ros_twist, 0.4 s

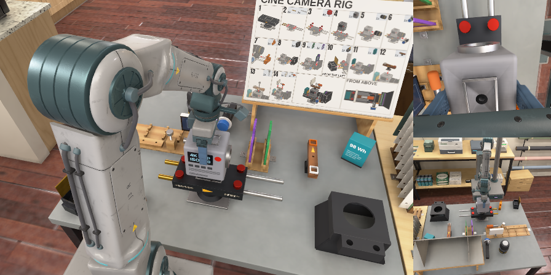R 422 -57 204, 0 1 -100, -100 -1 0, 84. Base. Camera -112 -196 795, 68 18 -71, 23 -97 -2

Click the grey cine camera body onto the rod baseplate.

twist: {linear: {x: 0.001, y: -0.002, z: -0.004}, angular: {x: 0.00, y: 0.00, z: -0.03}}
gripper: {position: 0.074}
cmd_vel: {linear: {x: 0.000, y: 0.000}, angular: {z: 0.000}}
